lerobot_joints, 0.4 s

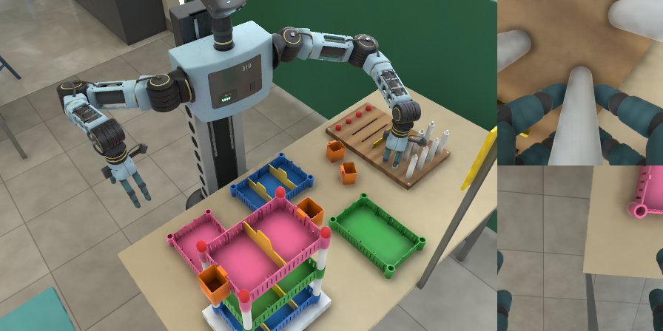R joints 92 126 -77 135 99 -101 -2, 232 -450 201, 0 0 -100, 98 22 0, 112, tips 19 -66 131, 19 66 131, -19 66 131, -19 -66 131. L joints 62 67 -72 86 81 -82 145, 481 405 34, -2 -2 -100, 60 -80 0, 15, tips 19 16 130, 19 -16 131, -19 -10 129, -19 11 129. Torso joints 612. Base. Camera 1115 -521 1144, -59 32 -74, 52 85 -5
{"right_j1.pos": 92.0, "right_j2.pos": 125.8, "right_j3.pos": -77.4, "right_j4.pos": 135.2, "right_j5.pos": 99.4, "right_j6.pos": -100.7, "right_j7.pos": -2.3, "right_grip.pos": 100, "right_thumb_x.pos": 18.6, "right_thumb_y.pos": -65.9, "right_thumb_z.pos": 131.1, "right_index_x.pos": 18.6, "right_index_y.pos": 65.7, "right_index_z.pos": 131.2, "right_middle_x.pos": -18.6, "right_middle_y.pos": 65.7, "right_middle_z.pos": 131.2, "right_ring_x.pos": -18.6, "right_ring_y.pos": -65.7, "right_ring_z.pos": 131.2, "left_j1.pos": 62.0, "left_j2.pos": 66.9, "left_j3.pos": -71.8, "left_j4.pos": 86.4, "left_j5.pos": 81.1, "left_j6.pos": -82.4, "left_j7.pos": 145.4, "left_grip.pos": 13, "left_thumb_x.pos": 18.6, "left_thumb_y.pos": 15.6, "left_thumb_z.pos": 130.4, "left_index_x.pos": 18.6, "left_index_y.pos": -15.7, "left_index_z.pos": 130.9, "left_middle_x.pos": -18.6, "left_middle_y.pos": -10.3, "left_middle_z.pos": 129.0, "left_ring_x.pos": -18.6, "left_ring_y.pos": 11.2, "left_ring_z.pos": 128.8, "t1.pos": 612.4, "forward.pos": 0.0, "left.pos": 0.0, "turn_left.pos": 0.0}

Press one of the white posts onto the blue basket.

{"right_j1.pos": 92.0, "right_j2.pos": 125.8, "right_j3.pos": -77.4, "right_j4.pos": 135.2, "right_j5.pos": 99.4, "right_j6.pos": -100.7, "right_j7.pos": -2.3, "right_grip.pos": 100, "right_thumb_x.pos": 18.6, "right_thumb_y.pos": -65.8, "right_thumb_z.pos": 131.2, "right_index_x.pos": 18.6, "right_index_y.pos": 65.7, "right_index_z.pos": 131.2, "right_middle_x.pos": -18.6, "right_middle_y.pos": 65.7, "right_middle_z.pos": 131.2, "right_ring_x.pos": -18.6, "right_ring_y.pos": -65.7, "right_ring_z.pos": 131.2, "left_j1.pos": 63.1, "left_j2.pos": 67.6, "left_j3.pos": -71.1, "left_j4.pos": 87.4, "left_j5.pos": 81.6, "left_j6.pos": -84.1, "left_j7.pos": 145.7, "left_grip.pos": 0, "left_thumb_x.pos": 18.6, "left_thumb_y.pos": 5.4, "left_thumb_z.pos": 127.3, "left_index_x.pos": 18.6, "left_index_y.pos": 0.6, "left_index_z.pos": 124.7, "left_middle_x.pos": -18.6, "left_middle_y.pos": 0.0, "left_middle_z.pos": 125.0, "left_ring_x.pos": -18.6, "left_ring_y.pos": 0.9, "left_ring_z.pos": 124.8, "t1.pos": 612.4, "forward.pos": 0.0, "left.pos": 0.1, "turn_left.pos": 0.0}
